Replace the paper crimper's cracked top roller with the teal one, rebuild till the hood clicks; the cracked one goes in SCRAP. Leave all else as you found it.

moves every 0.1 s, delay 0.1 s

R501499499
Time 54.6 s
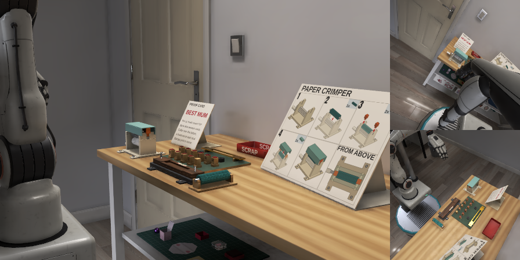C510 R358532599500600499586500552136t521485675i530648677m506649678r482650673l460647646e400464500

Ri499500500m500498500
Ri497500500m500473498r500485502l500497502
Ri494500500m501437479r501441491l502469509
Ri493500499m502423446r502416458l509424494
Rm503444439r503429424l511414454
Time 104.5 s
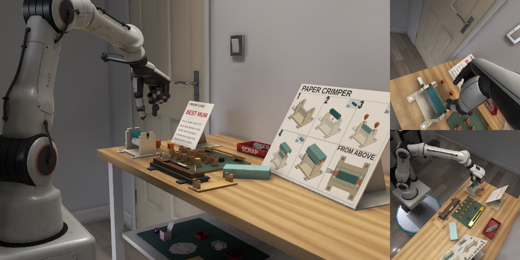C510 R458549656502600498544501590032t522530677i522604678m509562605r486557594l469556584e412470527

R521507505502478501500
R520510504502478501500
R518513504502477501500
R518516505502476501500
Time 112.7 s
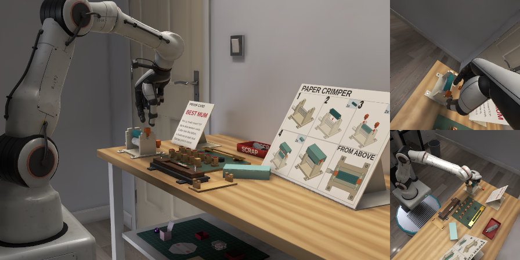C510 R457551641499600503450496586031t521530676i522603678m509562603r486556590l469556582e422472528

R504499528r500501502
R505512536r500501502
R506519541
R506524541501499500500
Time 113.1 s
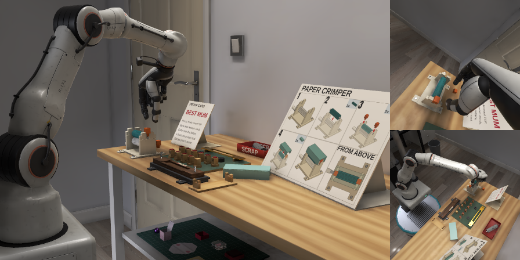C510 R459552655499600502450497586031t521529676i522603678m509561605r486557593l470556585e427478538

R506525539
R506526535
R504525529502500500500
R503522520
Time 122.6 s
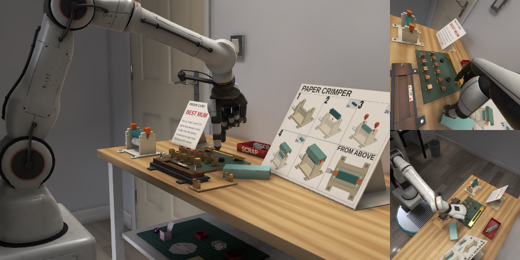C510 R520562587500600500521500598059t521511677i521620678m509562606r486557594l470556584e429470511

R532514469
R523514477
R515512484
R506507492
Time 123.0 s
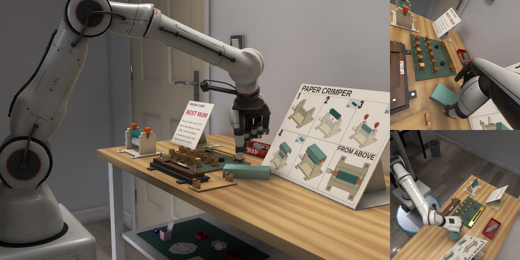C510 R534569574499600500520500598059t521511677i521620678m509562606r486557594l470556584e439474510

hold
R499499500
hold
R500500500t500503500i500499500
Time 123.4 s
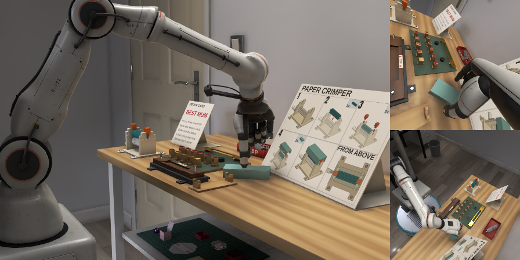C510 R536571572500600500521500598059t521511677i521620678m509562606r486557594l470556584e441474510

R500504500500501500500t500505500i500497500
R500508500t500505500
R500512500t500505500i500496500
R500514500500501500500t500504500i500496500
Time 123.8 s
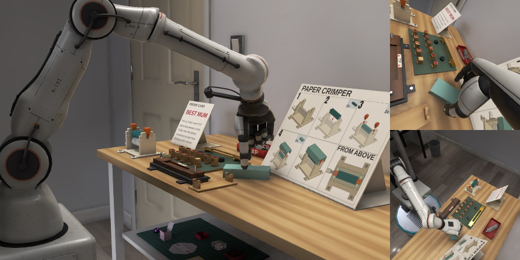C510 R536573572500600500522500598053t521515677i521618678m509562606r486557594l470556584e441475510

R500512500t500504500i500496500
R499509499t500504500i500495500
R499506499t500504500i500495500
R499503499t500504500i500495500
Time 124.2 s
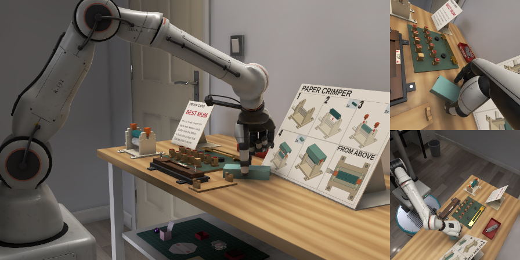C510 R537578572499600500522500597046t521520677i521613678m509562606r486557594l470556584e443476511

Rt500504500i500494500
R500499500t500504500i500494500
Rt500504500i500493500
Rt500504500i500493500
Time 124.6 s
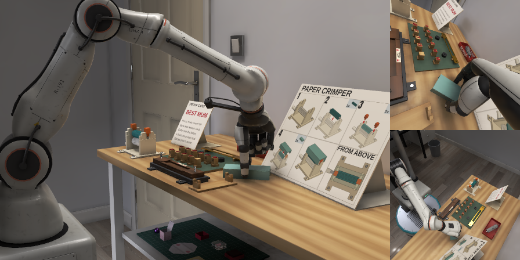C510 R537579572500600500522500597038t521525677i522606679m509562606r486557594l470556584e444476511

R499499499t500505500i500493499
Rt500501500i500497499
Rt501509499i501489498m500500498r500500498l500500499
Rt501520496i502480495m500499495r500500496l500500496
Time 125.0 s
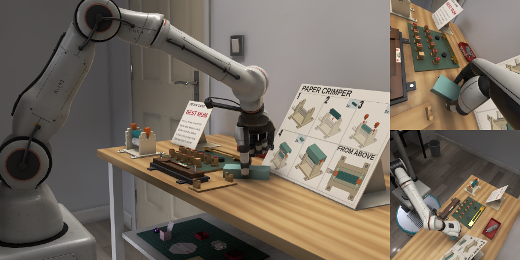C510 R537579572500600500522500597033t521527677i522601678m509562606r486557594l470556584e443476511

Rt502528494i503473493l501500496
Rm500500495r500500496l501501496
Rt502527494i503474493m500500495r500500496l501501496
Rr499500496
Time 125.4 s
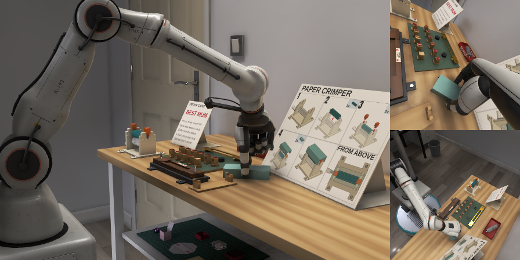C510 R537579572500600500522500597031t522529677i521600678m509561600r486557589l470556580e443476511

R499499500m500500496r499501496l500501497
Rm500500496r500501496l500501497
R499499500
Rm500500496r500501496l500501497
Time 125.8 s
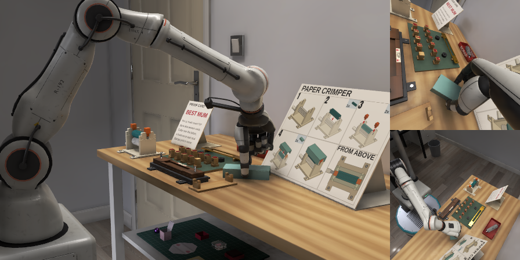C510 R537579572500600500522500597031t522529677i521600678m509562595r486558584l470558576e443476511

hold
Rm500501497r499501497l500501498
R499493499
R499482499t501527494m500502498r499502499l500501499
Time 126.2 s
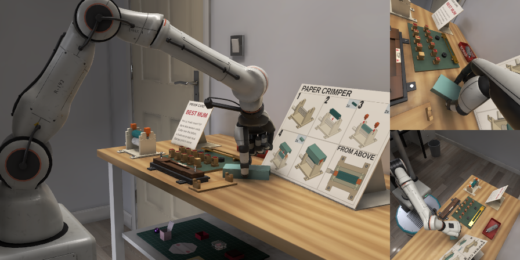C510 R537579572500600500522500597031t522529677i521600678m509562591r486559581l469559573e443476511

R497472502500501500500
R493469505500503500500
R484469513500507500500
R473472523500512500500
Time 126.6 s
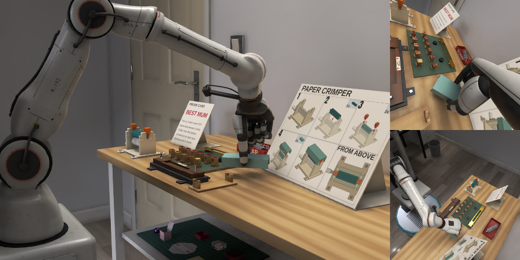C510 R535569574500600500524500597032t521529677i521600678m509564589r485560580l469560572e439473510

R465476531500515500500
R461480534500516500500
R461484533500516499500
R463486532501516499500
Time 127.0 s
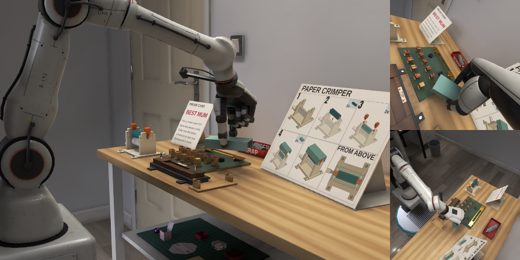C510 R522559586499600500545501590032t521529677i521600678m509564589r485560580l469560572e424468509

R465487530501515500500
R466489529501514500500
R467490529501514500500
R466491529500514500500
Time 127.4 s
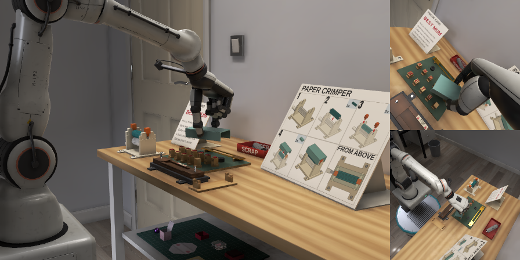C510 R507554600500600500564500577032t521529677i521600678m509564589r485560580l469560572e412465507

R465491530500514501500
R463491532500513501500
R461492534500512500500
R459493536500510500500
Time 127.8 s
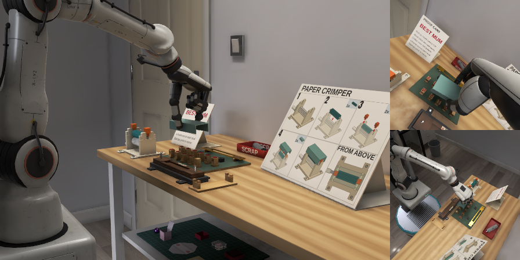C510 R492551613500600500579500562032t521529677i521600678m509564589r485560580l469560572e409465507

R459493536
R459494536
R459495535
R459497535
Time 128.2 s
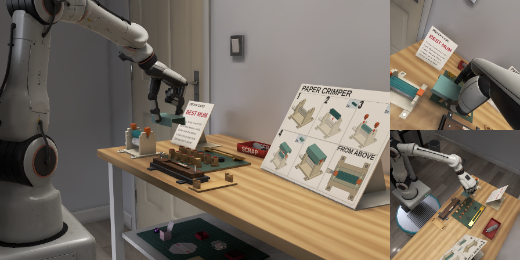C510 R474548630501600500584500554032t521529677i521600678m509564589r485560580l469560572e409466514

R459498536
R461500534
R465502529
R472505522
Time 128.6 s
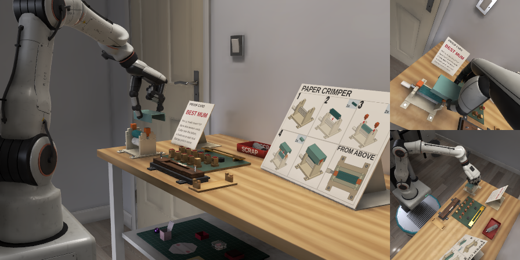C510 R457547646501600499584500554032t521529677i521600678m509564589r485560580l469560572e408469524

R485509512
R494510505
hold
R500500499
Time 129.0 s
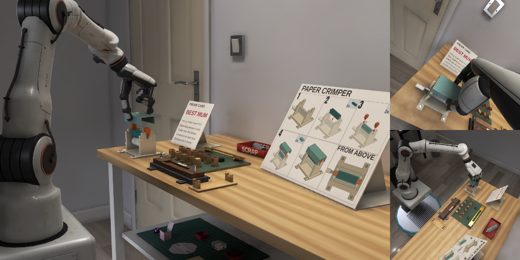C510 R449551653501600499584500554032t521529677i521600678m509564589r485560580l469560572e407471530

hold
hold
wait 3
R501499498
hold
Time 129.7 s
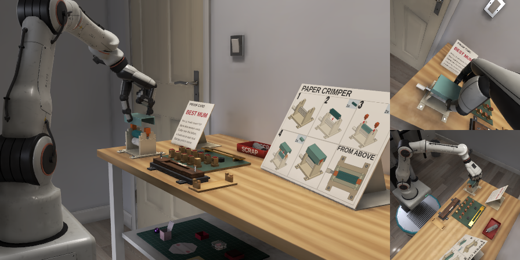C510 R449551653500600500584500554032t521529677i521600678m509564589r485560580l469560572e407470530

hold
hold
R500500499
R501503500
R501509500
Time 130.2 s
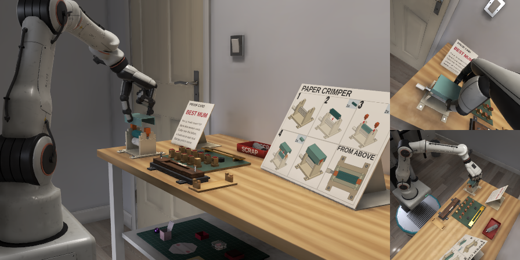C510 R449552653500600500584500554032t521529677i521600678m509564589r485560580l469560572e407470530

R502514500
R501514500
R500510499
R498503498
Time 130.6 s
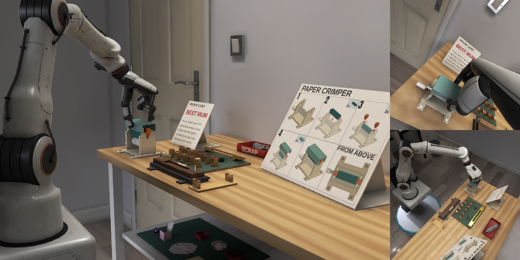C510 R449558653500600499584500554032t521529677i521600678m509564589r485560580l469560572e407471531

R496501496
R498502497
R500505498
R500507499
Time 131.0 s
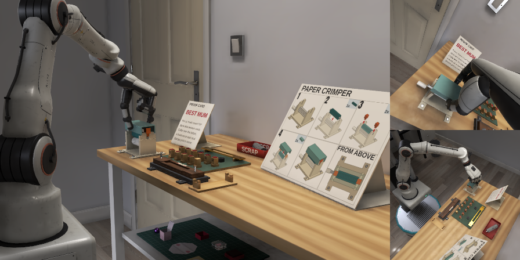C510 R449559653500600500584500554031t521529676i521600678m509564589r485560580l469560572e407471531

R500507499
R500509498
R500511498
R500512498
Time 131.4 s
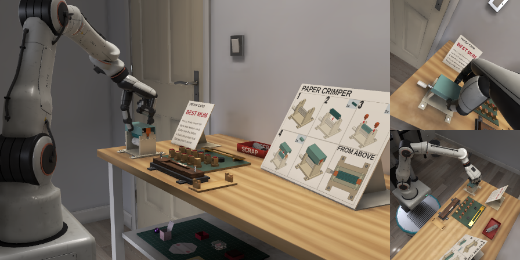C510 R449560653500600500584500554031t521530676i521600678m509564589r485560580l469560572e407471532

R500512497
hold
R499511497499501500500
hold
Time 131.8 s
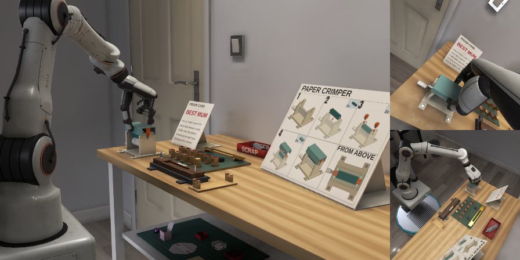C510 R449560653500600500584500554031t521530676i520601678m509564589r485560580l469560572e407471532

hold
R500507498t502519496i503479495
R500503499t501506499i501493499
R500501499t500499500i500501500
R500499499t500499500
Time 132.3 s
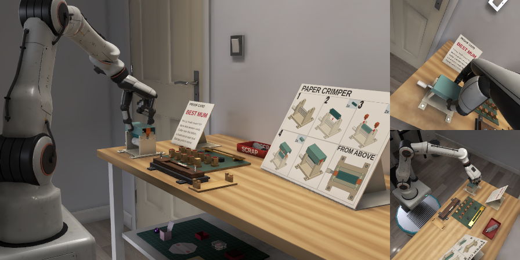C510 R449560653500600500584500554032t520529676i520601678m509564589r485560580l469560572e407471532

Rt500499500i500502500
R500498499t500498500i500502500
Rt500495500i500507500m500499503r500499502l500499502
R500496499t501489500i501512500m500499508r501496504l500500504
R500489499t501489500i501512500m500497511r500498508l500498505
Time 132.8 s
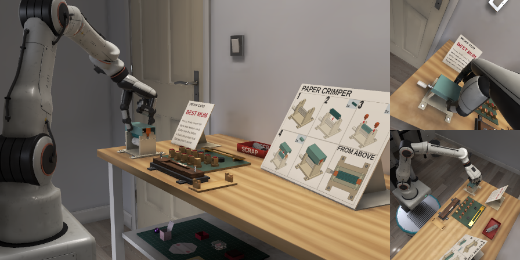C510 R449560653500600499584500554037t520526676i520606678m509564589r485560580l468560573e407471532

R500479498t501493500m500498510r500499506l502497508
R500467498m500500508r500500504l501498505
R501458499m500501505r500500503
R500459499m500501503r500500503l500500502
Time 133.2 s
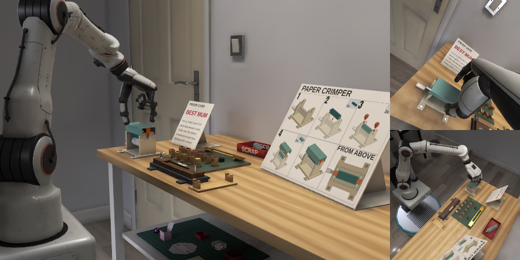C510 R449551653500600500584500554052t521516676i521617678m509561602r486557588l469556581e407470530

R500464499r500500503l500500502
R500474499m500500501r500500503
R500485499r500500503l501499502
R500494499
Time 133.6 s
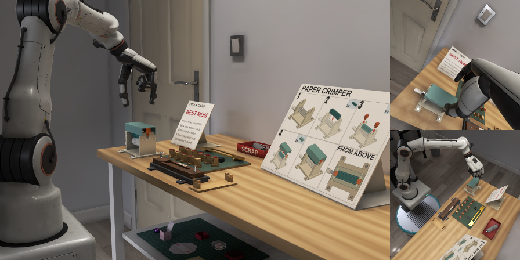C510 R449536653500600500584500554053t521516676i521617678m509562605r486557591l469557583e407470529

hold
R500499499
hold
hold
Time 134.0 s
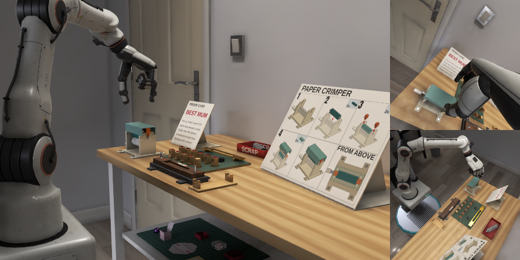C510 R449535653500600499584500554053t521515676i521617678m509562605r486557593l470556584e407470529

hold
hold
hold
hold
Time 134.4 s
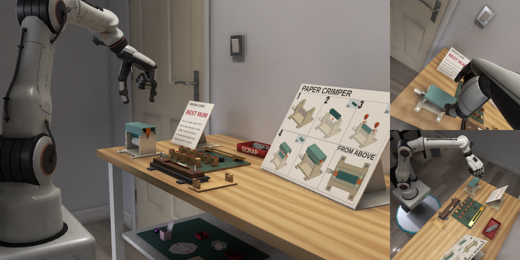C510 R449535653500600499584500554053t521515676i521617678m509562605r486557593l470556584e407470529

hold
hold
hold
hold
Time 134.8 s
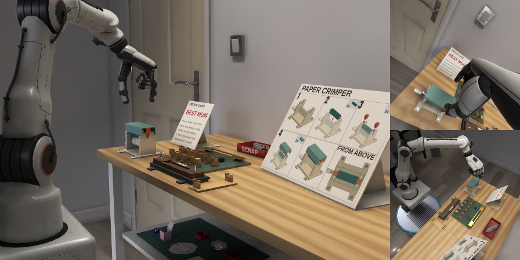C510 R449535653500600499584500554053t521515676i521617678m509562605r486557593l470556584e407470529

done
